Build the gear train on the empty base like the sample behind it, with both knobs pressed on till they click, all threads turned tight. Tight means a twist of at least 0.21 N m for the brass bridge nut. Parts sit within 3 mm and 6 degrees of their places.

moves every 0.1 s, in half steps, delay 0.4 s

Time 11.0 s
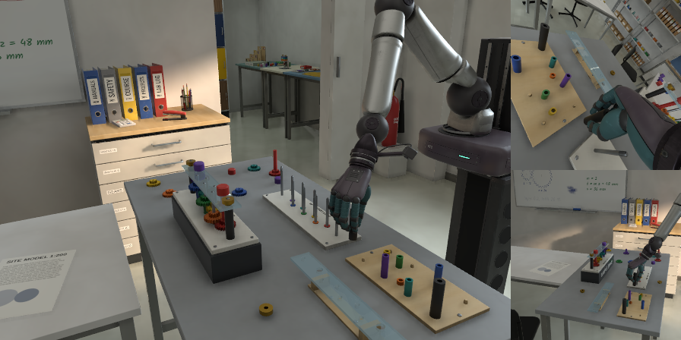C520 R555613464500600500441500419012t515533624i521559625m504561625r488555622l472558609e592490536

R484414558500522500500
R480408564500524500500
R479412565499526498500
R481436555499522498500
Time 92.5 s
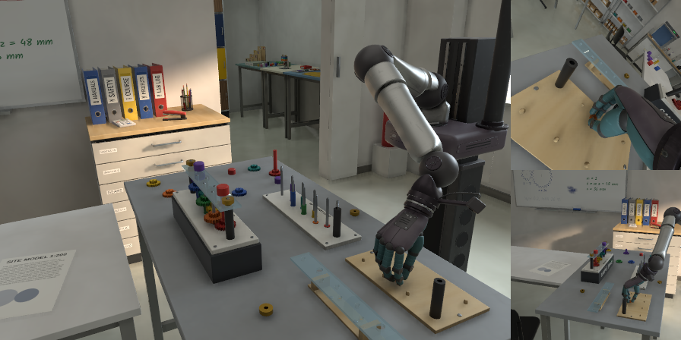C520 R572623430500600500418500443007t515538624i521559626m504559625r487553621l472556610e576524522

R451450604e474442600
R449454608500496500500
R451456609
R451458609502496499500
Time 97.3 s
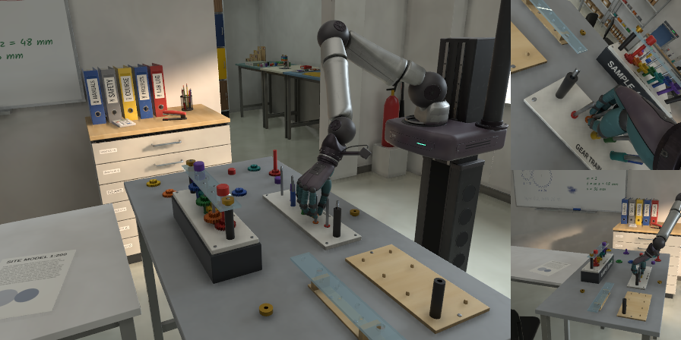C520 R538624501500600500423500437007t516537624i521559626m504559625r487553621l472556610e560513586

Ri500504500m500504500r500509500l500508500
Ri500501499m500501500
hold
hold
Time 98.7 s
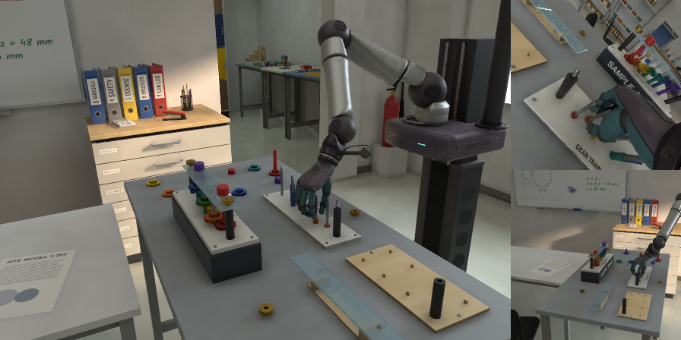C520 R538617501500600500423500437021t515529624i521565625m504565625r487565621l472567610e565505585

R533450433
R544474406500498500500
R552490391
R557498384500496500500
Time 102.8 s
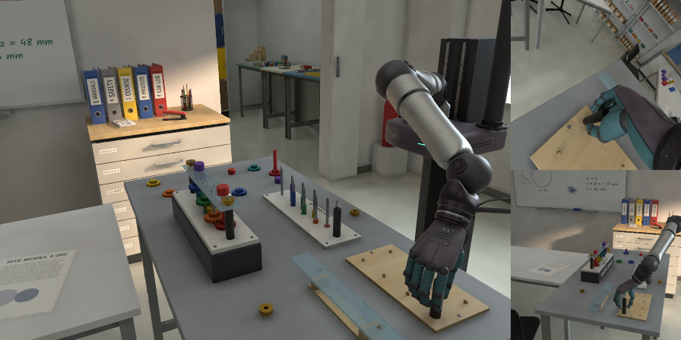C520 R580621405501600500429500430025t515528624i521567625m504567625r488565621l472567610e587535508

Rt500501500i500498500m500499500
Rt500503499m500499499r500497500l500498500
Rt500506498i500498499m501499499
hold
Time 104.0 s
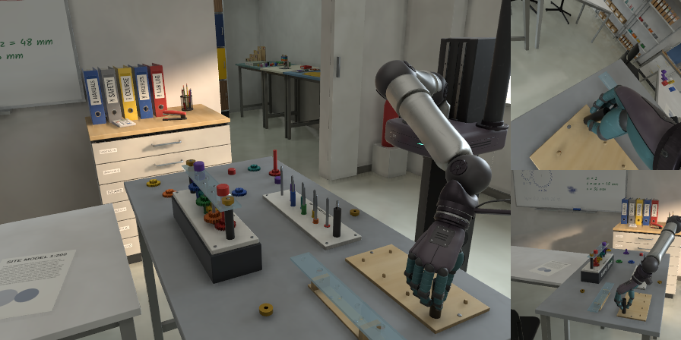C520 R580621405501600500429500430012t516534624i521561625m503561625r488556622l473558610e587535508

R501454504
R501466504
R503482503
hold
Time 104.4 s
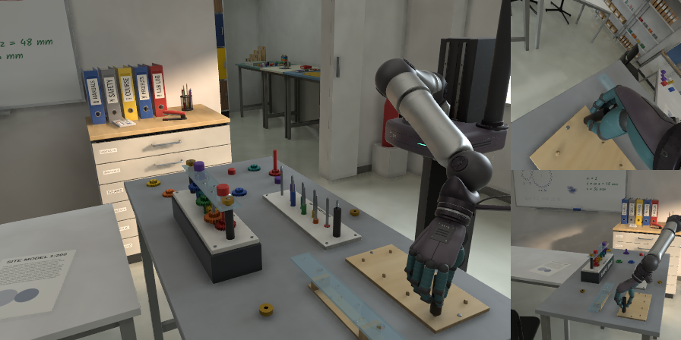C520 R580617405500600500429500430012t516534624i521561625m503561625r488556622l473558610e587533509

hold
hold
B504492500
B511478500
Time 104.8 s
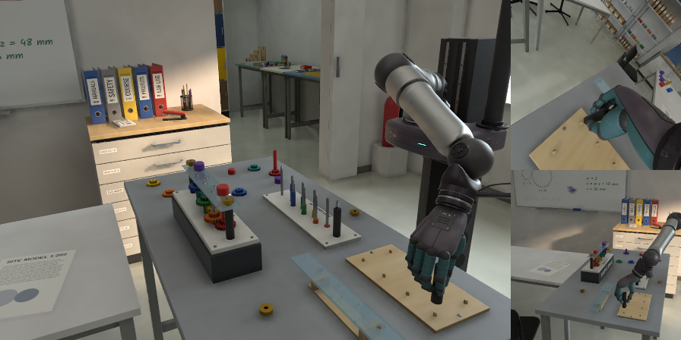C520 R580613405501600500429500430012t516534624i521561625m503561625r488556622l473558610e587530510

B518464500
B522456500
B523455500
B519462500
B512475500
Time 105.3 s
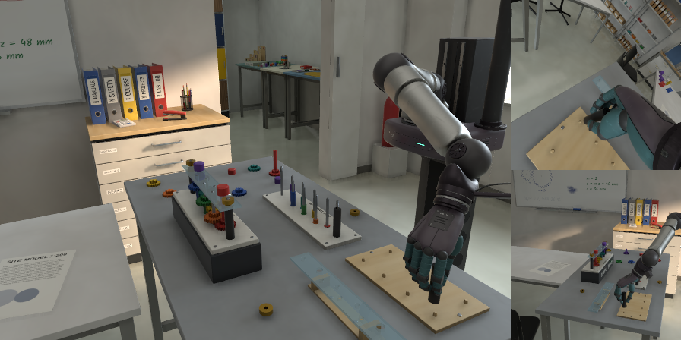C520 R576613408500600500429500430012t516534624i521561625m503561625r488556622l473558610e580530515

hold
hold
hold
hold
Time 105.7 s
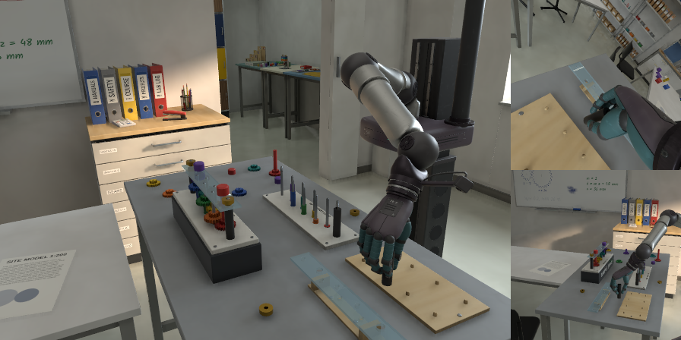C520 R559613422501600500429501430012t516534624i521561625m503561625r488556622l473558610e566531526

hold
hold
hold
hold
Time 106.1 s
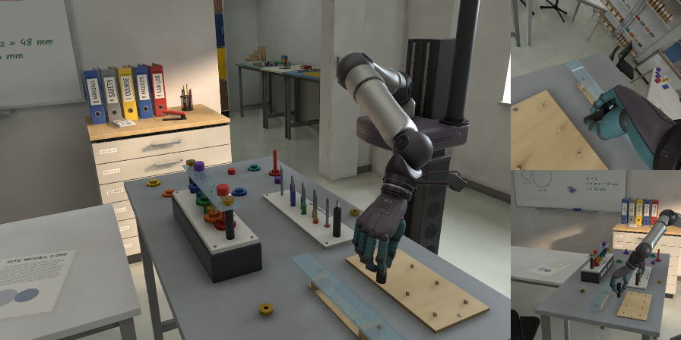C520 R560613421500600500429500430012t516534624i521561625m503561625r488556622l473558610e566531526

R493492529
R482484559
R470474595500502500500
R464468616
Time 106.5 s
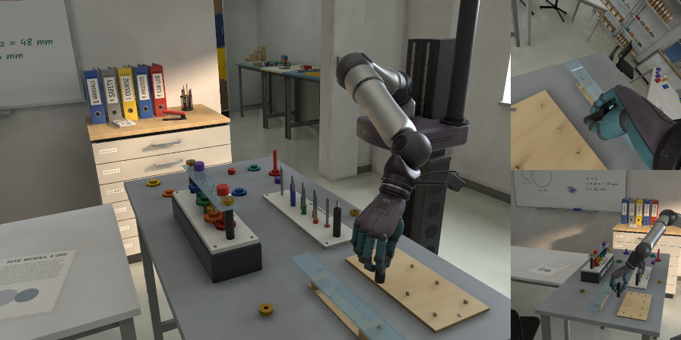C520 R559613422501600500429500430012t516534624i521561625m503561625r488556622l473558610e566530526

R462468626500504500500
R462468629t499507498i499496499m501496499
R462468629
R462468629502502499500t499508498
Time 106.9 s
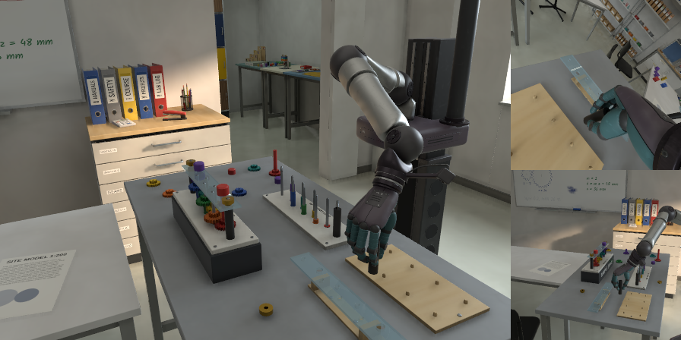C520 R556610433500600500428500430012t516534624i521561625m503561625r488556622l473558610e559520537

R462468629t500508498
R462468629500502500500
R460470630500504500500
R460470630e511446606
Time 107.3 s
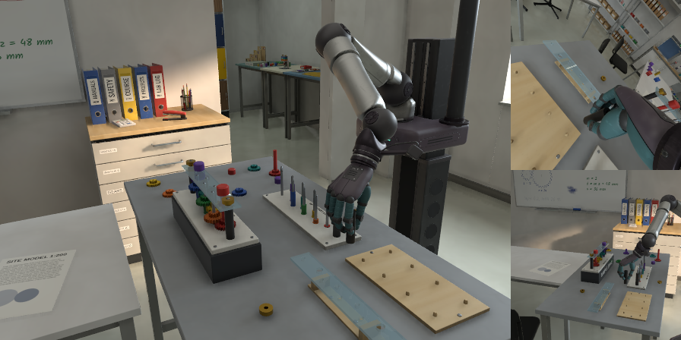C520 R548605455500600499427500431012t515534624i521561625m504561625r488556622l473558610e553507555

R462472629e516450606
R462472629502502499500e526450603
R462472629e537450600
R460472630500504500500e547452596
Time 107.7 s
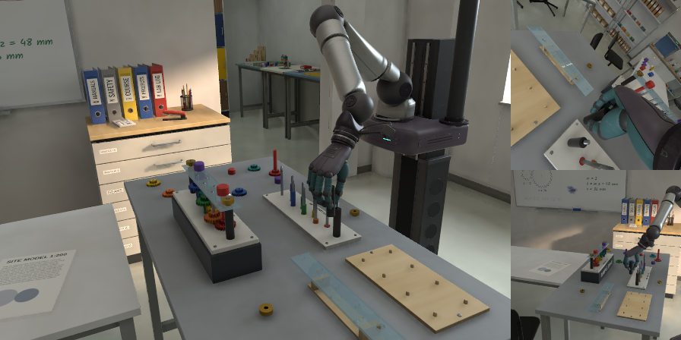C520 R541599478500600499426500433012t515534624i521561625m504561626r488556622l473558610e554495574

R460474630e554456593
R460474630e562460586
R460474627501502502500e564466582
R460474627
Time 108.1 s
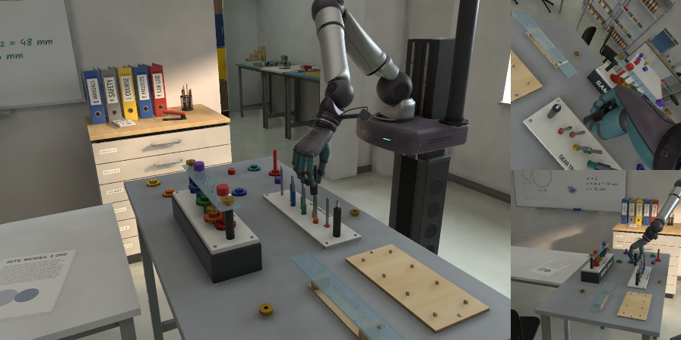C520 R534595501500600500425500434012t515534624i521561625m504561626r488556622l473558610e560486593

R462474629500504500500
R460478627
R464492613
R472510594
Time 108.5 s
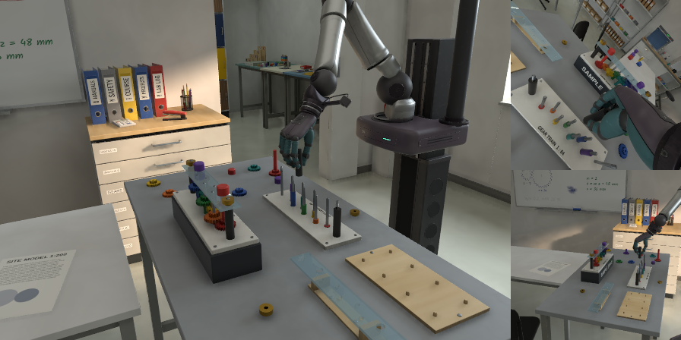C520 R526590524500600500424500435012t515534624i521561625m504561626r488556622l473558610e572479608

R485528560
R493538529
R499530508
Re495490473
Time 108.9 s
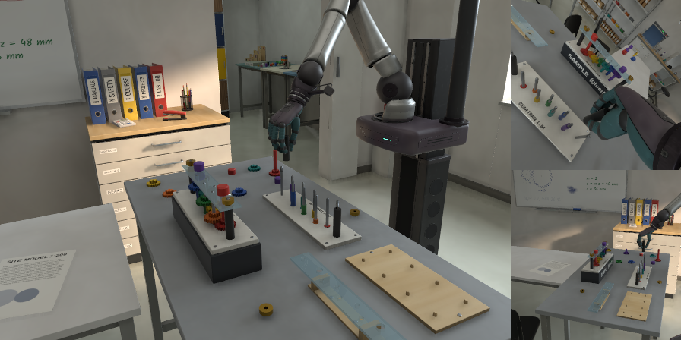C520 R519587546500600499423500436012t515534624i521561625m504561626r488556622l473558610e578481624

R501502502501502502500
hold
hold
hold
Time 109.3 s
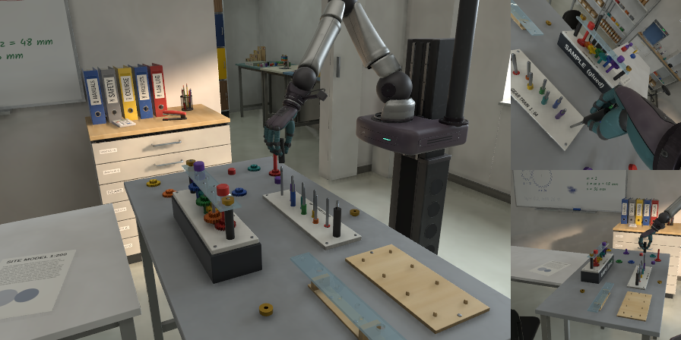C520 R518593551500600499423500436012t515534624i521561625m504561626r488556622l473558610e576481623

hold
hold
hold
hold
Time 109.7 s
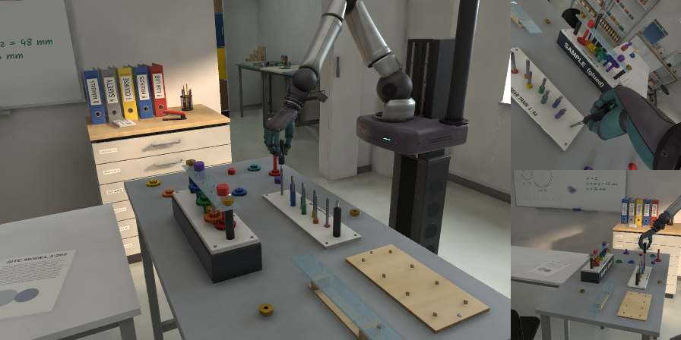C520 R518593551500600500423500437012t515534624i521561625m504561626r488556622l473558610e576479620

hold
R503500500
Rt501508498m500495498
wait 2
R503500500t501506498i500497499
R503502500t500504499m500496499
R503506500e493506504
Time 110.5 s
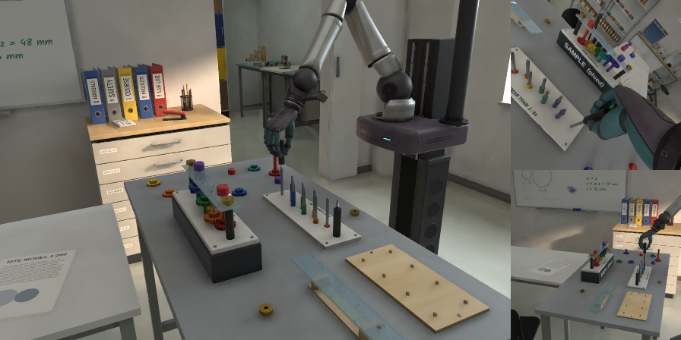C520 R518593551500600500423500437012t516534624i521561625m504561625r488556622l473558610e576479620

R501508502i500498500e491508505
R501510502m501497498
R501512502
R503512500
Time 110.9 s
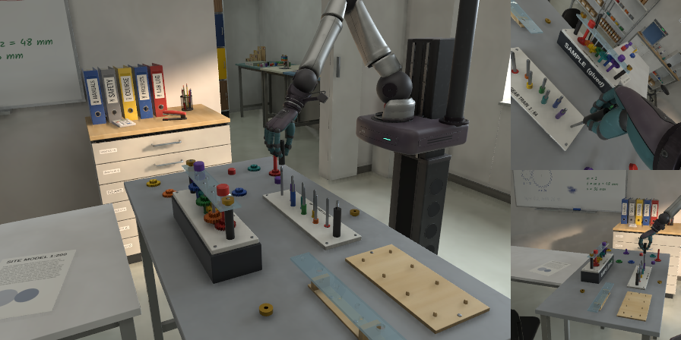C520 R518594551500600500423500437012t516534624i521561625m503560625r488556622l473558610e576479620

R504512502t499506498m500497499e485512510
R504510502e487514516
Re490510513
Ri500497499
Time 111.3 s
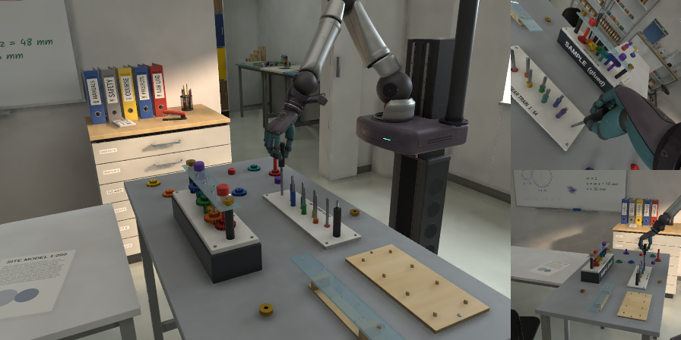C520 R518596551500600500423500437012t516534624i521561625m504561625r488556622l473558610e574480620

hold
Rt500506498
hold
R503506500
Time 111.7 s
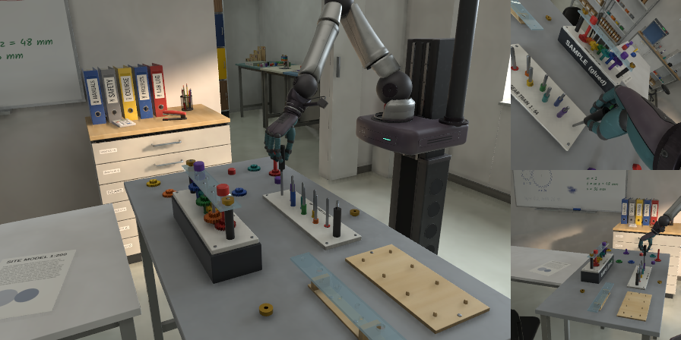C520 R518597551500600500423500437012t516534624i521561625m503561625r488556622l473558610e572482622

R501526502
R503546503
R501560502
R501568502t500507498i499497499m501496499
R502574499i499496499e432596549
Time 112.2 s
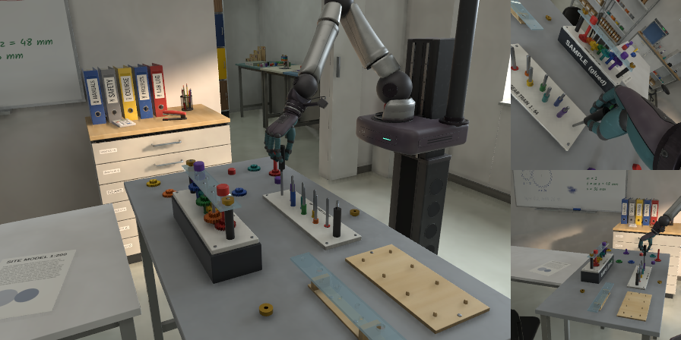C520 R518598551500600500423500437012t516534624i522561625m503561625r488556622l473558610e571484623

R503570500e441592542
R503560500e453580531
R503544500500500500500t500504499i500498499m500497499e468558521
R503526500t500501500i500500499m500499500
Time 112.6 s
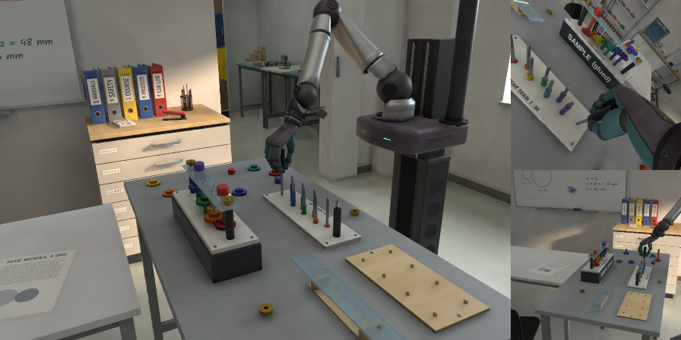C520 R518609551500600500423500437011t516534624i521561625m504561625r488556622l473558610e559498631

Rt500498500i500502500m500502500r500502500l500502500
R503502500t500496500i500504500m500504500r500505500l500505500
Rt500494500i500506500m500507499r500511500l499510500
Rt500494500l500508500
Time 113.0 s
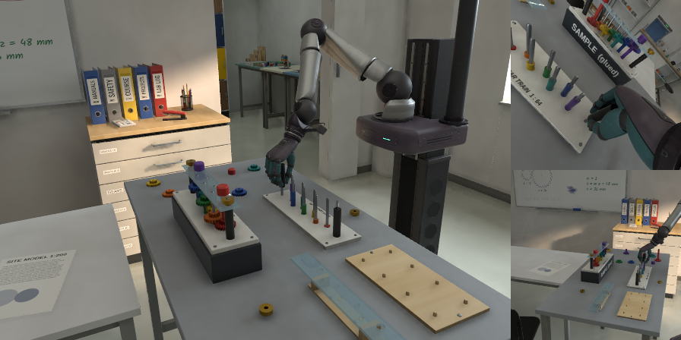C520 R518619551500600500423500437012t516534624i521561625m504561626r488556622l473558610e552510636

Ri500503500m500503499l500507500
hold
Rm500499500r500501500
hold
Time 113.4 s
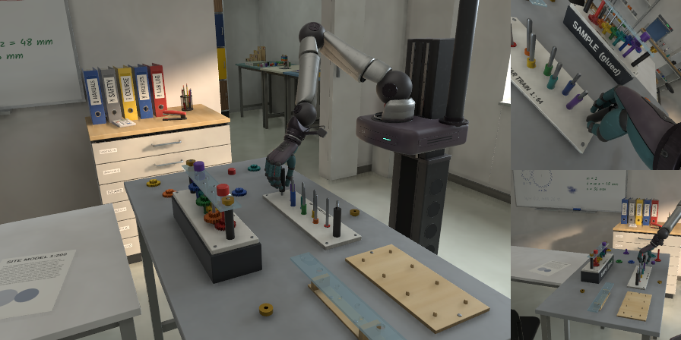C520 R518620551500600500423500437022t516529624i521566625m504566625r487563621l472565610e552510636

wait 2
R503470500
R501440502
R503404500e574378448
R503386500i500501500l500499499e600364432
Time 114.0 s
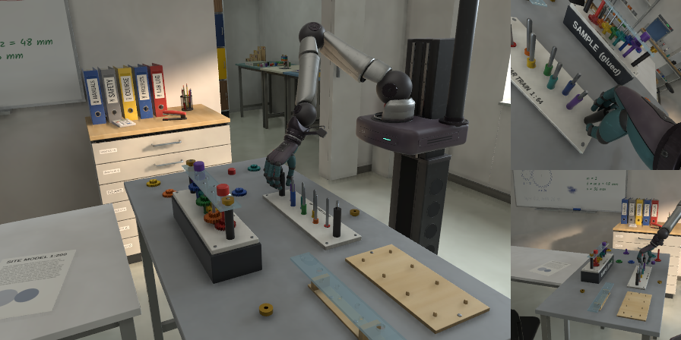C520 R518620551500600500423500437026t515526624i521568625m504567625r487568622l473570610e552510636

R502390506500506500500t500504500i500499500e608376430
R500410516500516500500t500499500i500501500m500501500e602404441
R499440533500528500500t500503500i500498500m500499500e582436458
R498464544500536500500t499498500i500501500m500501500
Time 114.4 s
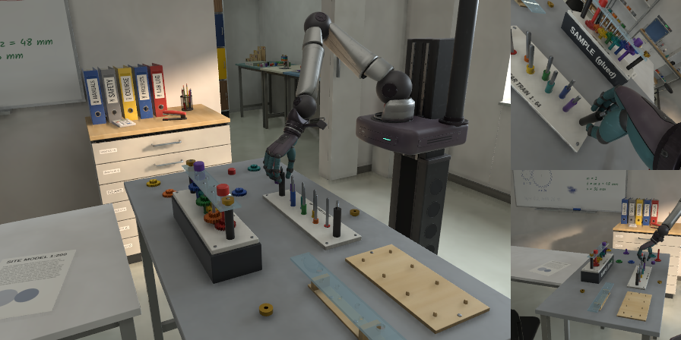C520 R518609551500600500423500437026t515526624i521568625m504567625r487568622l473570610e563492629

R497484552499542498500t500503500i500499500m500499500
R498494554500544500500t500507499i499497500m500498500
R498500554500546500500t501509498i499496499
R498502554500546500500t500497500i500500501m500500501e513494503
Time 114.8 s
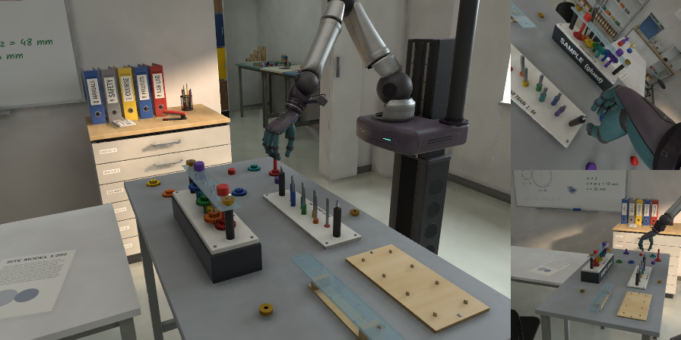C520 R518594555500600500416500446024t515528624i521567625m504567625r487568622l473569609e579478620

R498502554500546500500t499493501i500502500m500501500
R498502554500544500500
R498502554500544500500
R498502554500544500500
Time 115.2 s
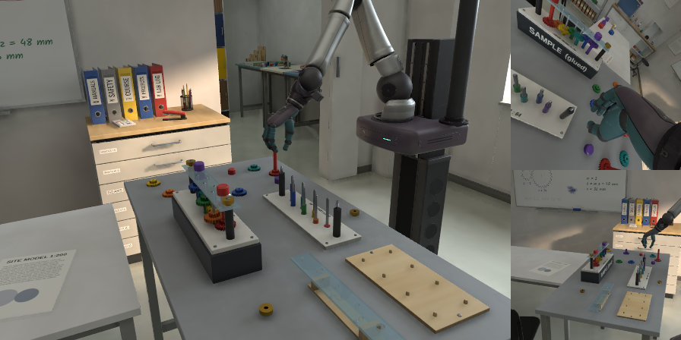C520 R517593564500600500404500471015t516535623i521564625m504566625r487568622l473569609e584476619

R498502554500546500500
R498502554502546499500
R498502554502544499500e496502501
R498502554501544502500e493504504
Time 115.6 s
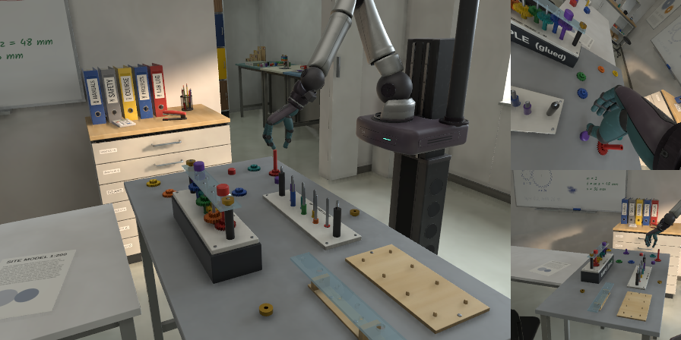C520 R516593574500600499400500498025t515527624i521567625m504567625r487568622l473569609e585475619

R498502554501544502500
R498502554500544500500
R497502552500546500500
R498502554500546500500
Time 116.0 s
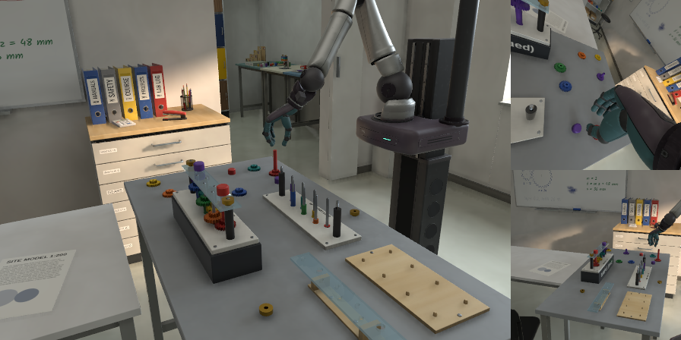C520 R516594583500600500404500526025t515527624i521567625m504567625r487568622l473569609e585475618

R497502555502544499500
R498504554502544499500
R497510552500544500500
R499518548500542500500
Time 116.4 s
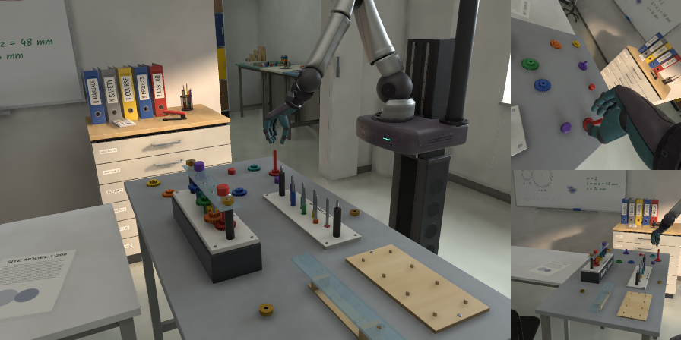C520 R515594593500600499415500552025t515527624i521567625m504567625r487568622l473569609e584475619

R499530540500534500500
R499536527500524500500
R500528516
hold
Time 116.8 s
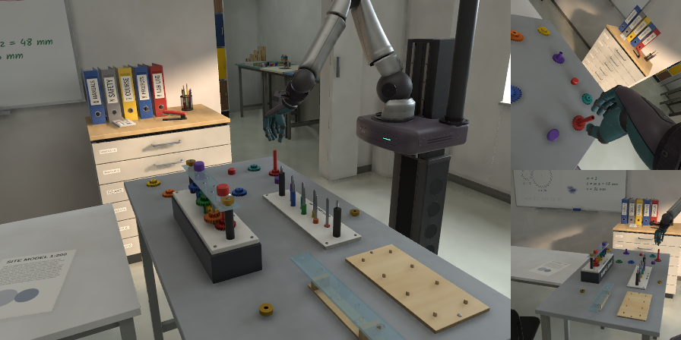C520 R514596602500600500432500574025t515527624i521567625m504567625r487568622l473569609e580477620

hold
hold
hold
hold
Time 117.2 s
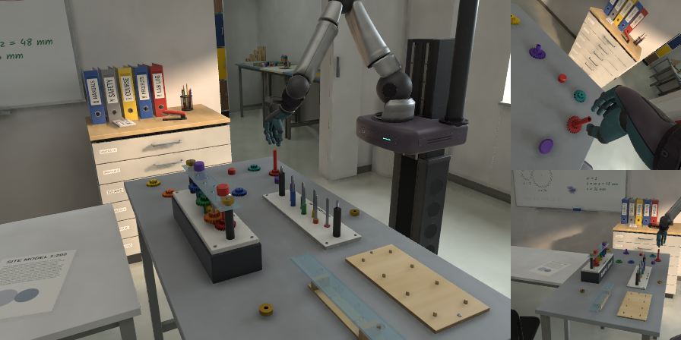C520 R514601607500600499443501582025t515527624i521567625m504567625r487568622l473569609e575481621

hold
R501516502e484514508
R501532504503502500500e468526514
R500550506
R500556503
R501560502500500500500
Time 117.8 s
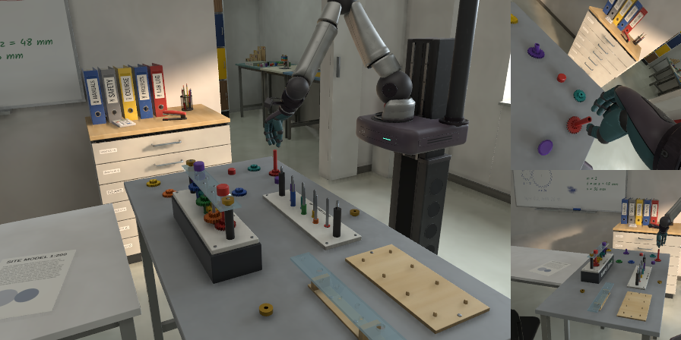C520 R514602607500600500443500582025t515527624i521567625m504567625r487568622l473569609e574481622

R503560500
R503556500
R503548500t500504500i500497500m500496500r500495500l500495500
R503532500
